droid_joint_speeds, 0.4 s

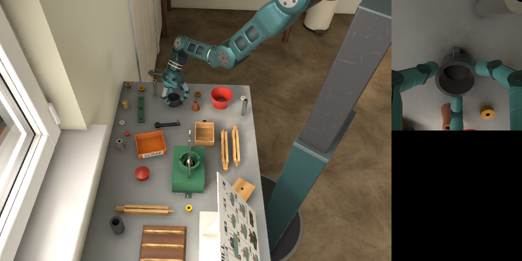R joints 10 25 49 40 -83 74, 497 -3 40, 0 0 -100, -4 -100 0, 57, tips 0 -37 153, 32 18 153, -31 18 153. Torso joints 793. Base. Camera -158 759 1042, 36 -52 -78, -80 -60 3

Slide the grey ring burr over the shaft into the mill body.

[-0.01, -0.08, 0.32, -0.01, -0.17, 0.15, 0.73, 0.000, 0.028, -0.009, -0.027, -0.015, -0.011, 0.033, -0.019, -0.010, 0.000, 0.000, 0.000, 0.000]
